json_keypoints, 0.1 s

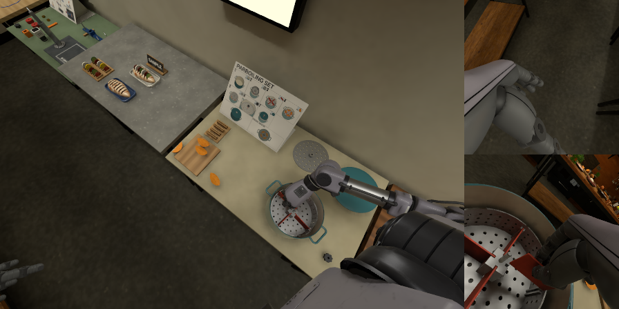R 186 -314 123, 11 7 -99, -11 99 6, 0, tips 15 40 124, 21 53 125, 5 53 125, -12 42 56, -28 40 51. L 426 385 446, 3 -51 -86, -47 -77 44, 96, tips 15 12 123, 26 -105 124, 5 -106 125, -16 -106 122, -40 -102 103. Base. Head -35 66. Camera 209 -34 933, 33 -23 -91, -57 -82 0
{"right": {"points": [172.1, -322.6, 241.7, 186.6, -323.9, 122.2, 184.5, -304.1, 123.4], "thumb": [15.0, 39.5, 123.7], "index": [20.9, 52.6, 125.4], "middle": [5.0, 53.0, 124.9], "ring": [-11.7, 42.5, 55.9], "little": [-27.8, 40.5, 50.6]}, "left": {"points": [422.4, 446.3, 548.8, 399.0, 340.5, 471.3, 453.3, 429.4, 420.3], "thumb": [15.0, 12.0, 123.1], "index": [25.9, -105.5, 124.4], "middle": [5.0, -106.2, 125.3], "ring": [-16.1, -106.4, 121.7], "little": [-39.7, -102.0, 103.2]}, "base": [0.0, 0.0, 0.000], "head": [-0.612, 1.152]}

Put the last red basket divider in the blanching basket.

{"right": {"points": [164.4, -324.0, 235.9, 185.4, -324.1, 117.3, 183.2, -304.3, 118.6], "thumb": [17.4, 52.2, 119.0], "index": [20.0, 44.3, 122.5], "middle": [5.0, 47.6, 121.8], "ring": [-11.6, 42.5, 55.8], "little": [-27.6, 40.5, 50.6]}, "left": {"points": [422.3, 446.1, 548.7, 399.0, 340.2, 471.2, 453.2, 429.2, 420.2], "thumb": [15.0, 11.9, 123.1], "index": [25.9, -105.4, 124.4]}, "base": [0.1, -0.1, 0.000]}
